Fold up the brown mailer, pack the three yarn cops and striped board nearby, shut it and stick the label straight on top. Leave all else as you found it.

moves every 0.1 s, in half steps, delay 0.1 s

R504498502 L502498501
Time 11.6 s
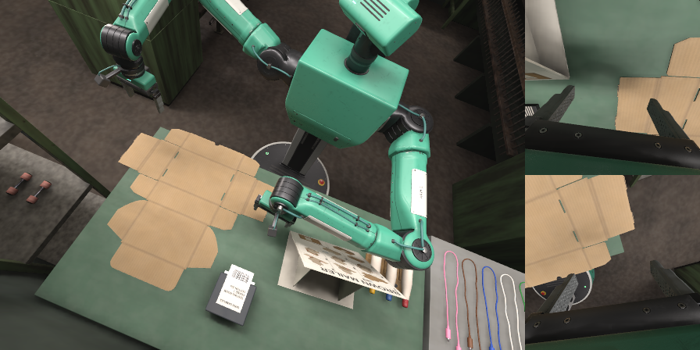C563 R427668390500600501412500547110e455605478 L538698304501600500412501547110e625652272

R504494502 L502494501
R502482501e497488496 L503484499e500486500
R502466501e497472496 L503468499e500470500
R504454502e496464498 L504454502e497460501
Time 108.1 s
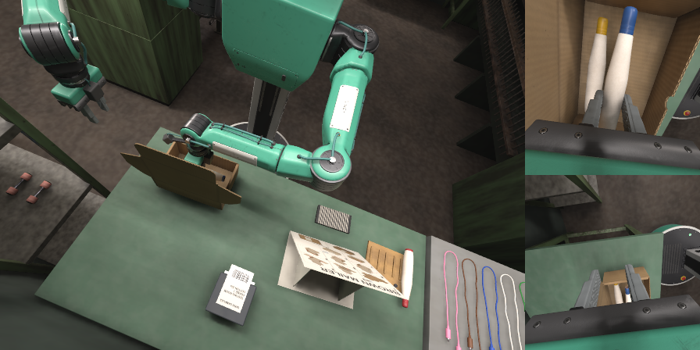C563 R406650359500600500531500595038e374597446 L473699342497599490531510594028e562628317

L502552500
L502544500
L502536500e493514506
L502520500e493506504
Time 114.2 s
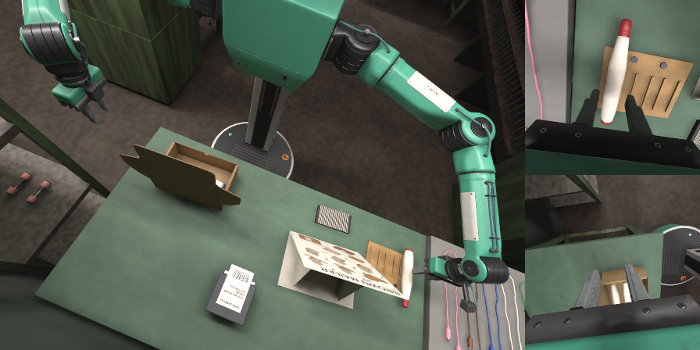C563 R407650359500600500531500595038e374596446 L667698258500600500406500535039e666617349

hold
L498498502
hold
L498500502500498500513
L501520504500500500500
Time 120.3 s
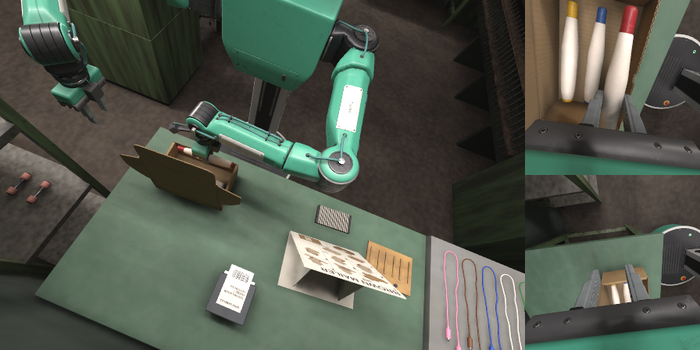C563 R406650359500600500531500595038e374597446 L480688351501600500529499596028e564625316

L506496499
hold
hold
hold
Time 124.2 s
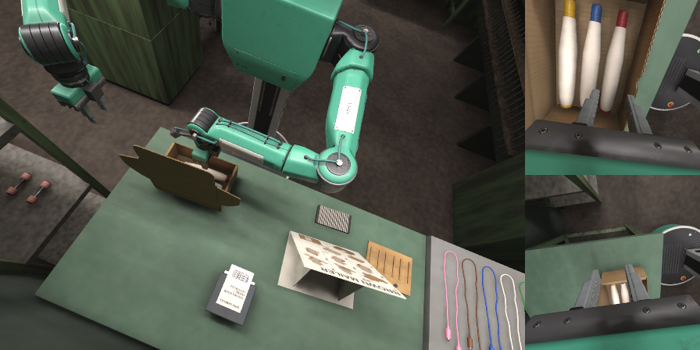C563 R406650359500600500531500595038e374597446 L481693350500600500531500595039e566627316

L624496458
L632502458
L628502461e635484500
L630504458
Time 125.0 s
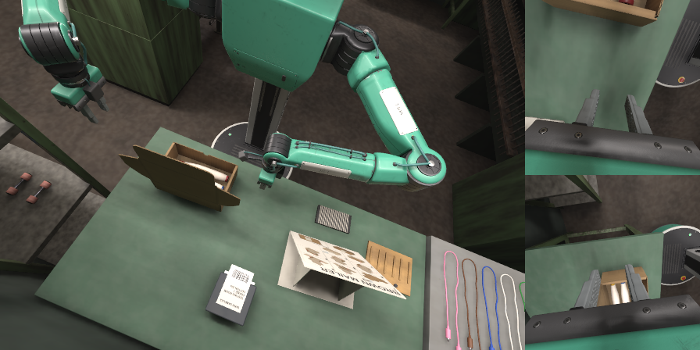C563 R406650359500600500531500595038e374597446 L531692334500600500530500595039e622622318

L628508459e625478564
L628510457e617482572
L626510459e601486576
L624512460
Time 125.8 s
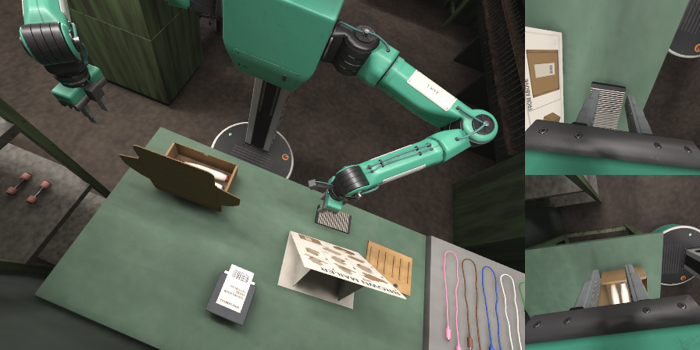C563 R407650359500600500531500595038e374597446 L589698315500600500530500595039e668616351

L598516470
L546506487500500500500
hold
L498498500
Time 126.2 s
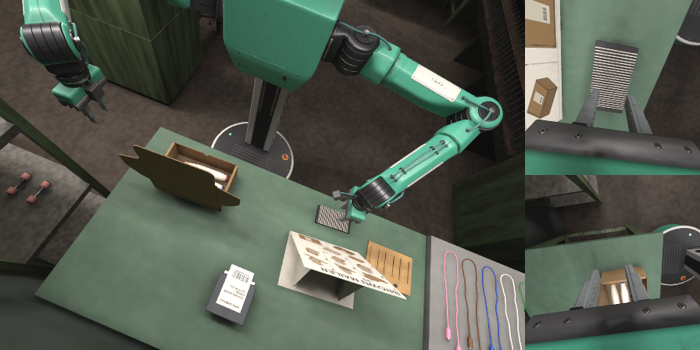C563 R407650359500600500531500595038e374597446 L605701310499600500529500596039e676614362

hold
L498506502500500500540
L498520500500500500540
L496530499500500500540
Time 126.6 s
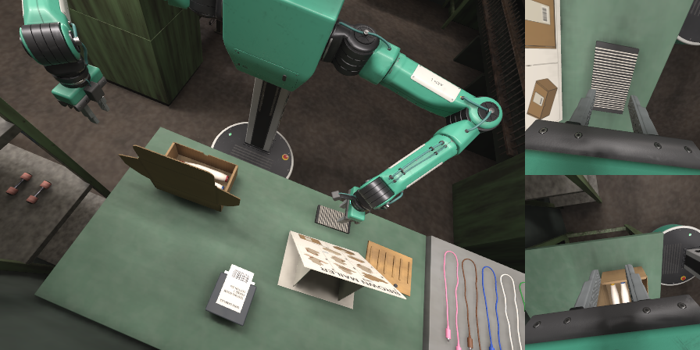C563 R407650359500600500531500595038e374597446 L605702309500600500529500596049e676614362

L496534499500498500527
L496534499
L498534500
L500536500e488506482
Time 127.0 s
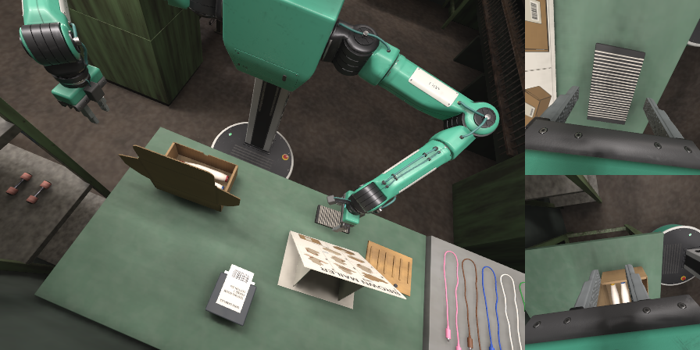C563 R407650359500600500531500595038e374597446 L604710309500600500528500596098e674616359

L500540500e485504479
L498532500
L500516502
hold
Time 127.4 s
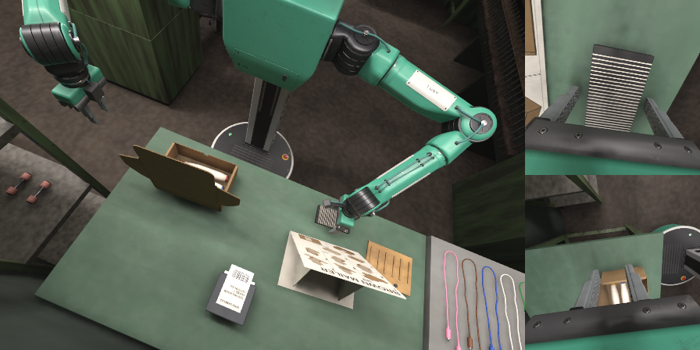C563 R407650359500600500531500595038e374597446 L604718309500600500528500596098e672617356

hold
hold
L498498500
L498498500500500500472
hold
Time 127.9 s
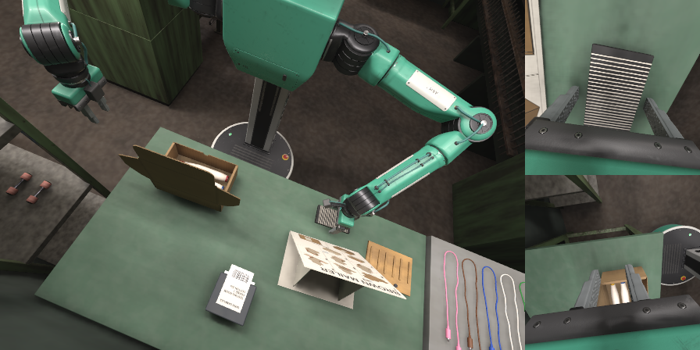C563 R407650359500600500531500595038e374597446 L604718309500600500528500596098e672617356

hold
hold
L500492502
L500466502
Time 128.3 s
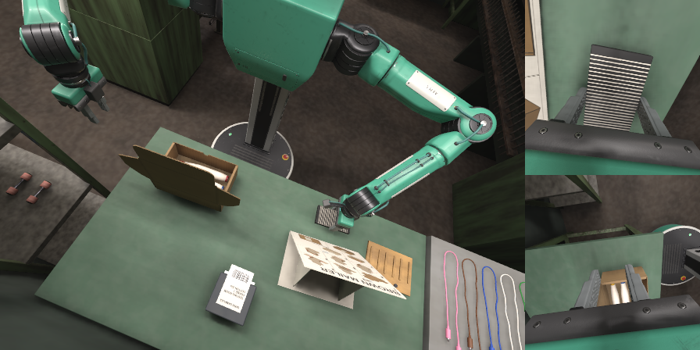C563 R407650359500600500531500595038e374597446 L604718309500600500528500596074e671617356

L495438503
L468430513
L436440525
L404458536
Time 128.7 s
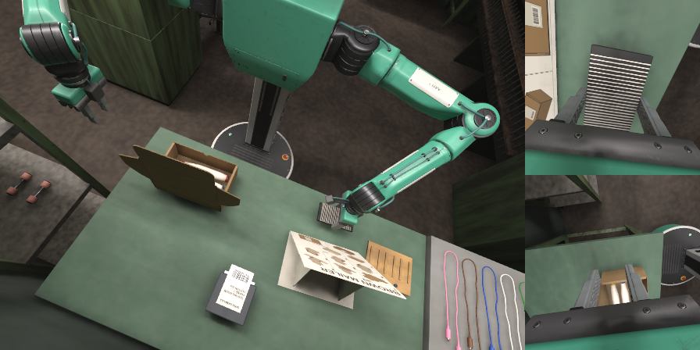C563 R407650359500600500531500595038e374597446 L601707309500600500528500596074e673615358

L385470543500502500500
L375474547e428510420
L376474549
L376472549
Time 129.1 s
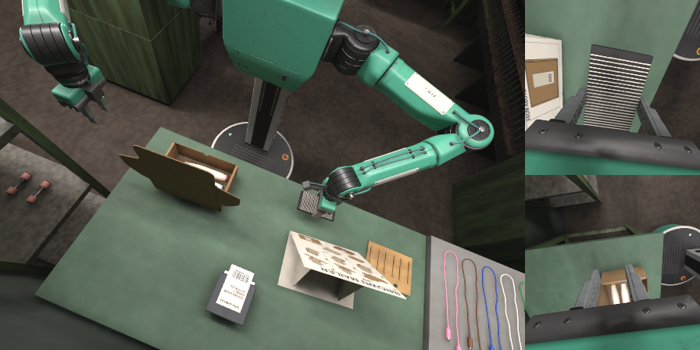C563 R407650359500600500531500595038e374597446 L578700317500600500529500596074e663617345

L378474548
L377476546e386510423
L377476544502502500500e377506427
L376476542e373508437
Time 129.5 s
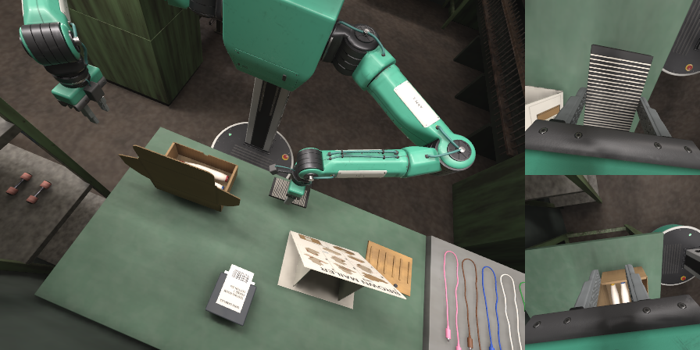C563 R407650359500600500531500595038e374597446 L551695327500600500529500596074e643620328

L376478542e369510448
L374478541e365508457
L373480539e361506468
L373484535e360502478
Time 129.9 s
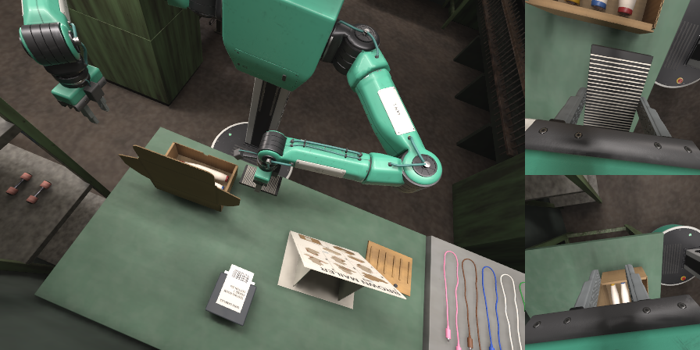C563 R406650359500600500531500595038e374597446 L524691335501600500530499595074e614621316

L372486533
L371488527498502502500
L372490523
L371496521
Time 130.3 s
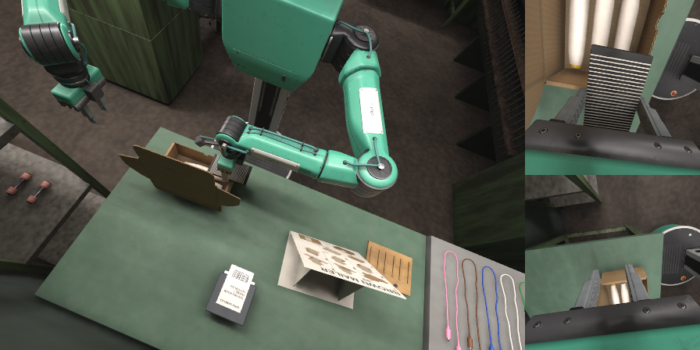C563 R406650359500600500531500595038e374597446 L496688342501600500530500595074e584622313

L378498515e379506527
L424498509e426498519
L476498501
L503498497500500502500
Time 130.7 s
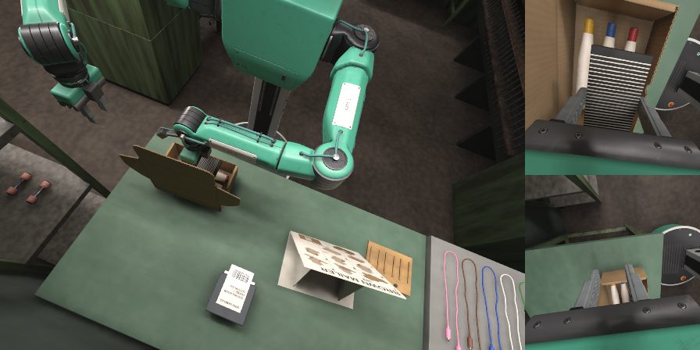C563 R406650359500600500531500595038e374596446 L472687345501600500531500595074e561623317

hold
L504504499
L502534498
L503566495
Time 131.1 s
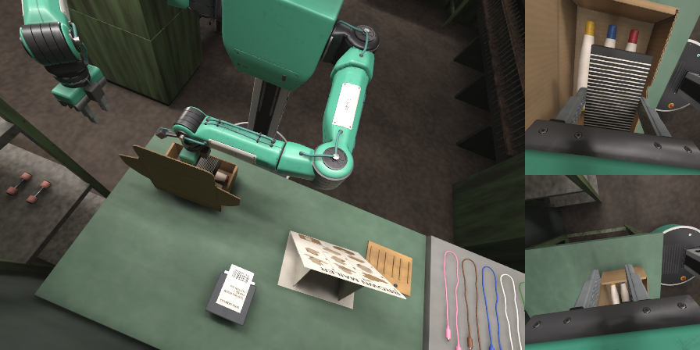C563 R407650359500600500531500595038e374597446 L472688344500600500531500595074e561623317

L505574497500502500500
L505564497
L504552499
L502540502
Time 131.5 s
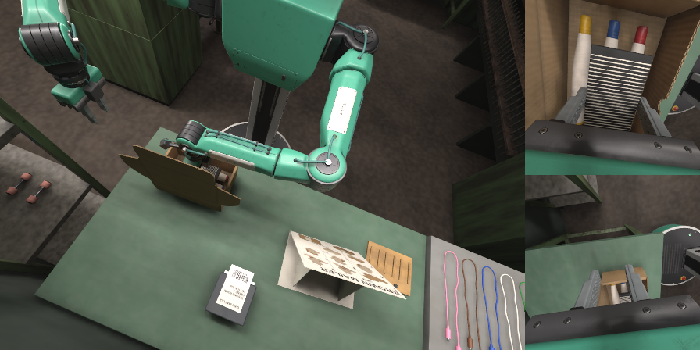C563 R406650359500600500531500595038e374597446 L472702343500600500531500595074e561631318

L502522502
hold
hold
L502498502
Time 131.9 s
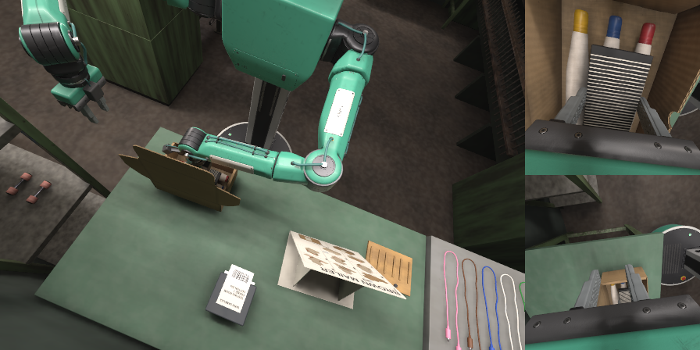C563 R406650359500600500531500595038e374597446 L472708343500600500531500595074e561634319

R509496494 L502498502500500500511
R536494459
R568492421
R586490399e533478374
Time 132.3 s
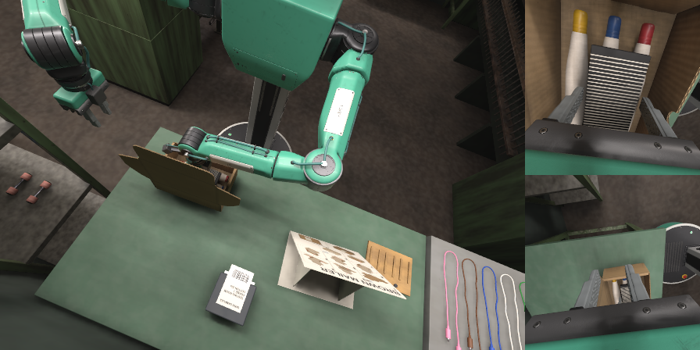C563 R409650356500600500531500595038e375596442 L472708344500600500531500595085e561634319

R584490399e541474380
R563490426e533486412
R536492461e521494450 L501494504
R515496486 L499480504
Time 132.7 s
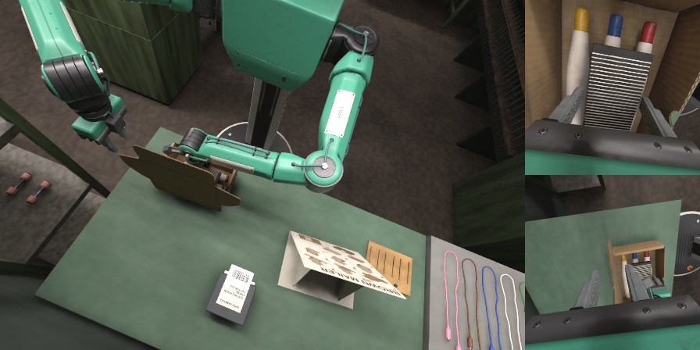C563 R426648335500600501531499595038e382591418 L473708343500600500531500595085e561634319

R505496497 L500462502e499476494
L504434499e500462492
L512416497e511452487
R502498502500502500500 L542420495e543456480
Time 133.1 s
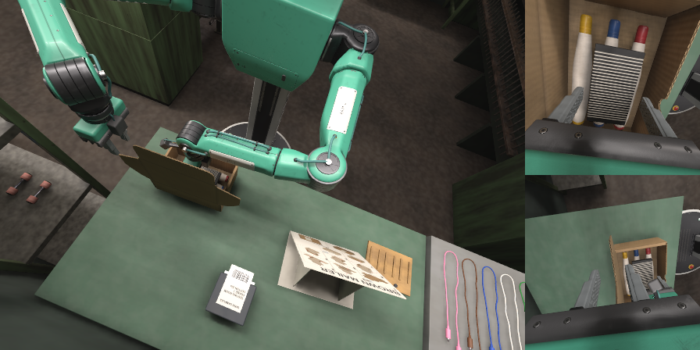C563 R427648334500600500531500595038e383591416 L472698343500600500531500595085e561630318

L577436489500500502500
L604450481498500502500
L619456473498500502500
L620458467499500504500
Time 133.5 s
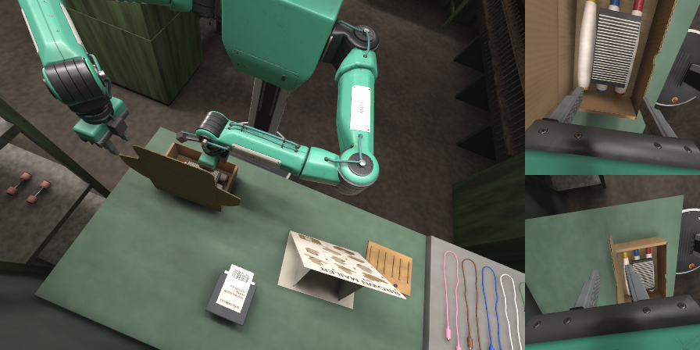C563 R427648334500600500532500595038e383591416 L486686341499600499531501595085e576621313

L615456457e635472498
L610452444498500502500e631468507
L602450434499500504500e627468516
L587448421
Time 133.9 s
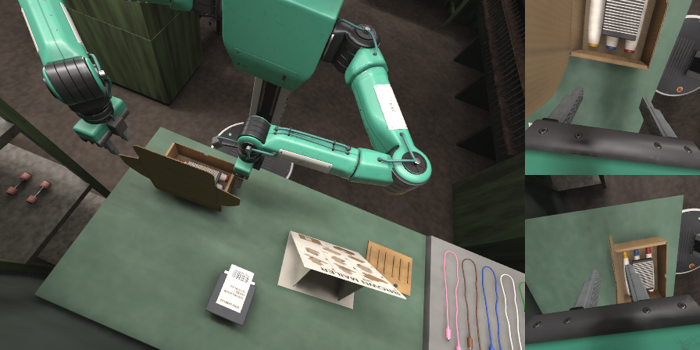C563 R427648334500600500532500595038e383590416 L513675330495600498531503595085e604615313

R502496502 L569444406499500504500
L548444395499500504500
L526444389499500504500
L504444382
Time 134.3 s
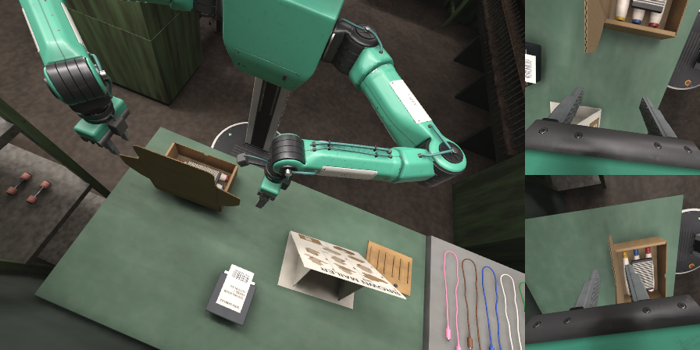C563 R427648334500600500532500595038e383591416 L526664310492600498531504595085e623610318

L491452389497500503500e478480493
L490470430e478486493
L497488476e489496496
Le496498499
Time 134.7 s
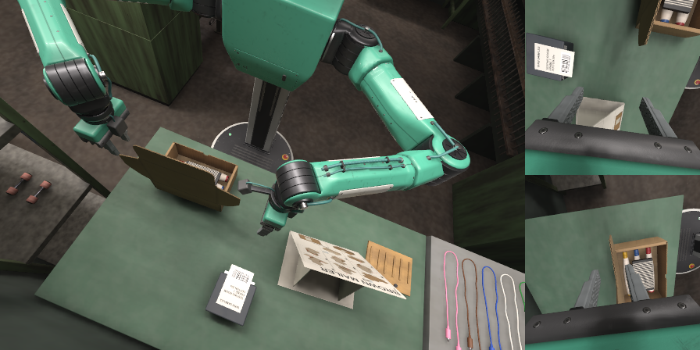C563 R427648334500600500531500595038e383591416 L526656291490599497531506595085e622606317

hold
hold
hold
hold
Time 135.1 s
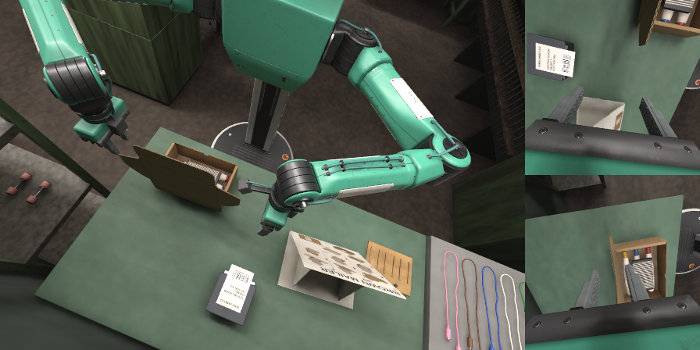C563 R427648334500600500531500595038e383591416 L526656291490599497531506595085e622606317

hold
L499500504
hold
hold
hold
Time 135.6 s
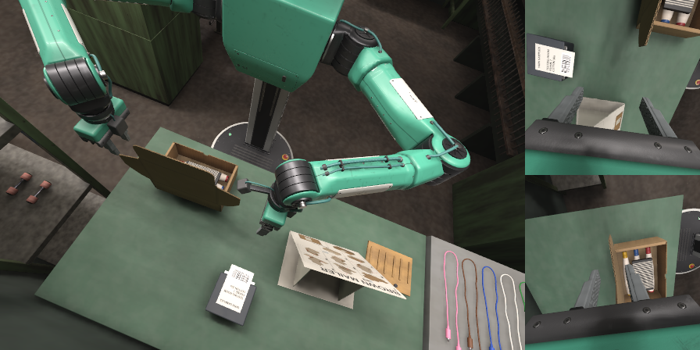C563 R427648334500600500531500595038e383591416 L525656291490599497531506595085e621606317

B498496500
B493485500
B486471500
B481459500
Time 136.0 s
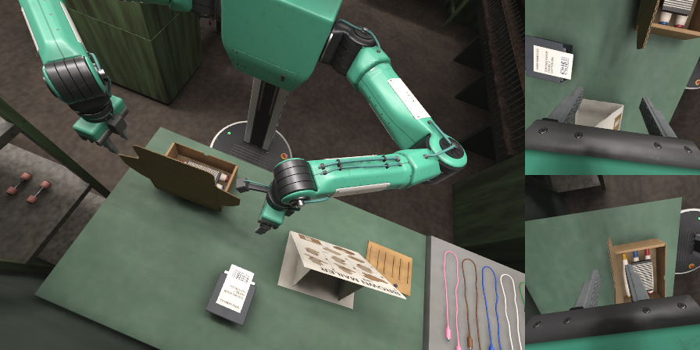C563 R425648336500600501531499595038e382591418 L524657293490599497531506595085e620606319

B479455500
L495496505 B481459500
B486469500
B493485500
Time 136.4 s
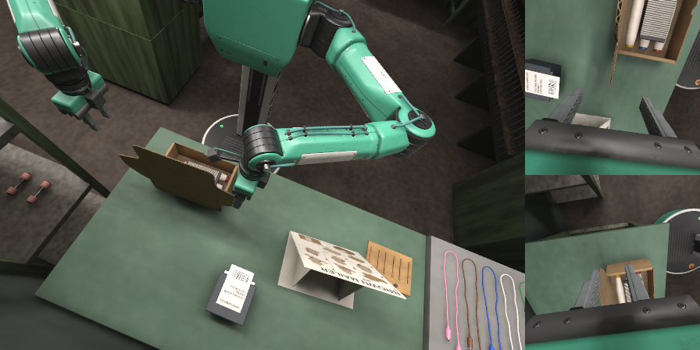C563 R409648353501600500532500595038e368591432 L508655310491599496531506595085e606606333

hold
hold
hold
hold
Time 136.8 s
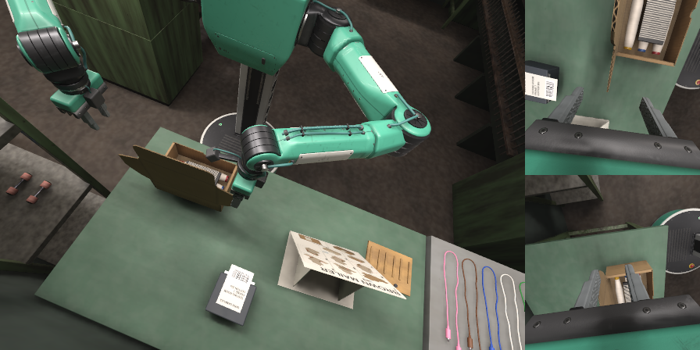C563 R410648352500600501531500595038e366591434 L508657309490599497531506595085e603606336

hold
hold
hold
hold
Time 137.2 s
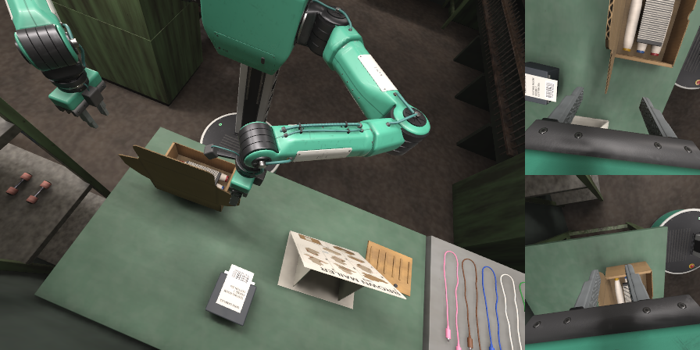C563 R408648353500600500532500595038e365591435 L507656310490599497531506595085e603606336

hold
hold
R540484477500500500522 L500498502500500500460
R581470451498500500500 L500498502500500500460
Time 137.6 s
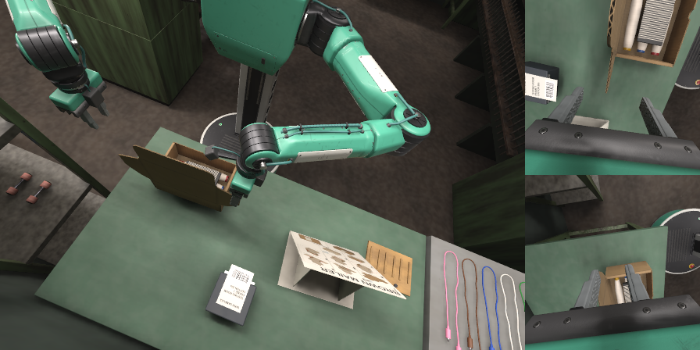C563 R409648353500600500532500595038e365591435 L507656310490599497531506595084e603606336

R604462435 L504500499500500500466
R600462436e563474414 L504500501
R597462441498500500500e569474417
R596462443e573478422
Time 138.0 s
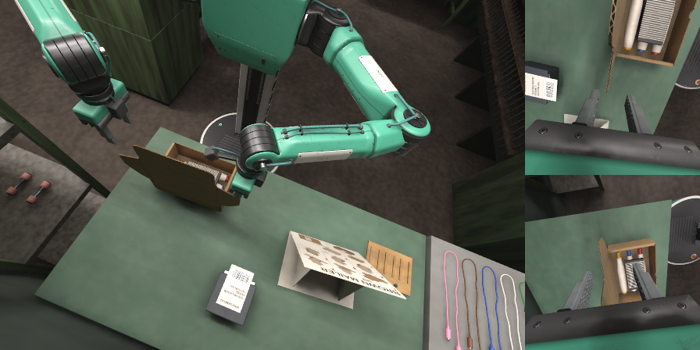C563 R430640339500600500532500595060e376587419 L507656310490599497531506595039e603606336

R595464441496500501500e579480423
R592466442
R558480466
R521492491 L500498502
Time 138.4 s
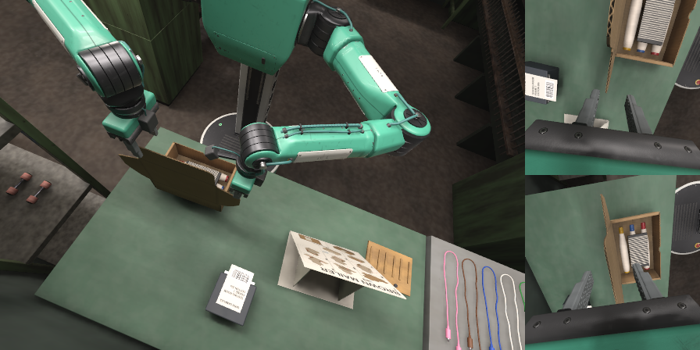C563 R448634328499600499532502595060e392582403 L507656310490599497531506595039e603606336

hold
hold
hold
hold
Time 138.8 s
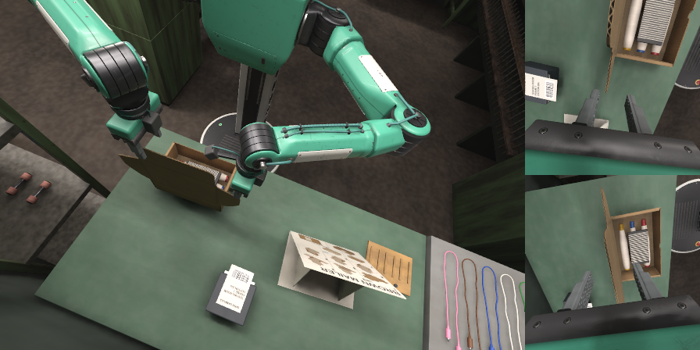C563 R450633327499600498532502595060e395581402 L507656310490599497531506595039e603606336

R498498502
hold
hold
hold
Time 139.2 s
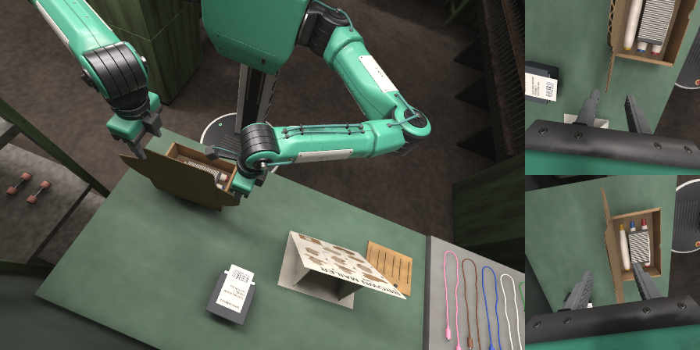C563 R450633327499600498532502595060e394581402 L507656310490599497531506595039e603606336

hold
R501520504500500500485 L495514497504500499500
R501542506 L492530492508500498500
R499554504 L494540493508500498500
R498554500 L498540498
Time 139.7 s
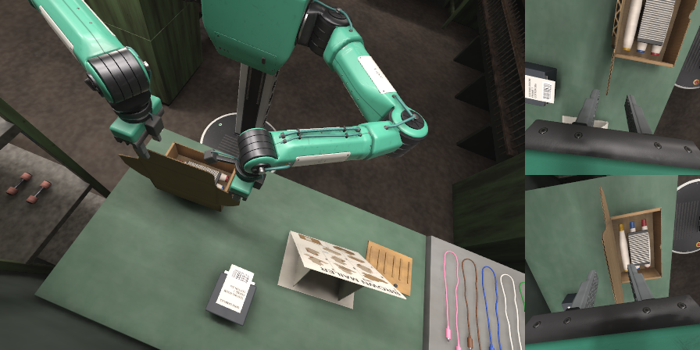C563 R450636327499600498532502595045e394583401 L507658309491600499531504595039e602608336

R500554502 L498536502
R501546504 L498532502
R499528504 L500520502
R498508502
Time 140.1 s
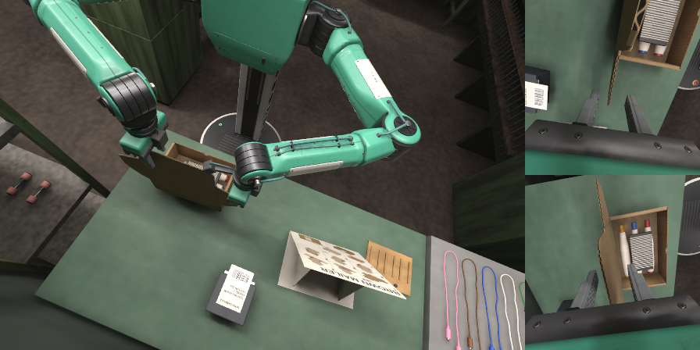C563 R450647327499600499532502595045e393589400 L506667308491600502531501595039e601612335

hold
hold
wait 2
L498496502
hold
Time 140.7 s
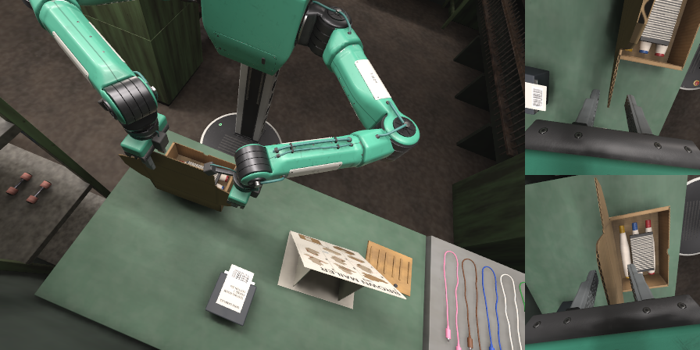C563 R450650327499600498532502595045e393590400 L506669308491600501531501595039e601612335

hold
hold
R500498502500500500460 L498498502500500500461
R500498502500500500460
R500500502500500500460
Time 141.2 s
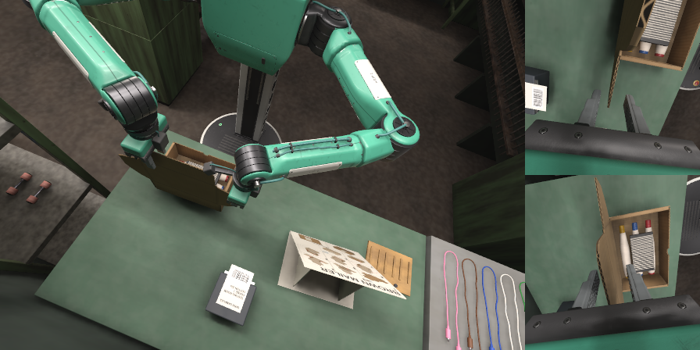C563 R450650327499600498532502595041e393590400 L506668308491600501531501595035e601612335

hold
L501498504
R498498502
R499500504488500503500
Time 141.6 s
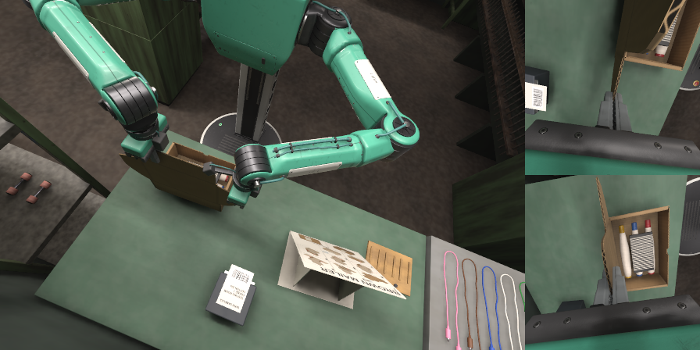C563 R450650327499600499531501595002e393590400 L506668308491600501531501595002e601612335

R500500508469500509500
R501500512452500515500
R501502512447500518500e475476532
R501502512447500518500
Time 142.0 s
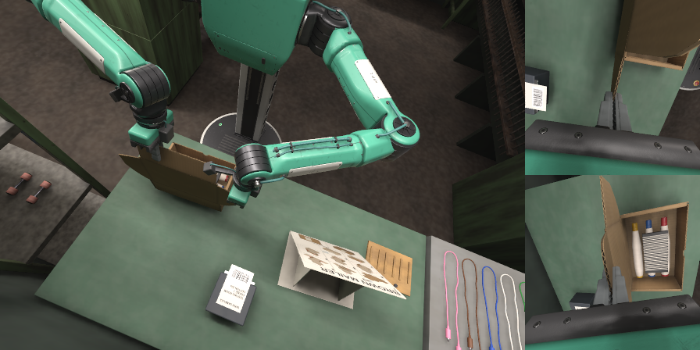C563 R451650329491596475530527592002e389587404 L506668308491600501531502595002e601612335

R503504512447500518500
R502504510447500518500
R502506510447500518500
R502506510447502518500
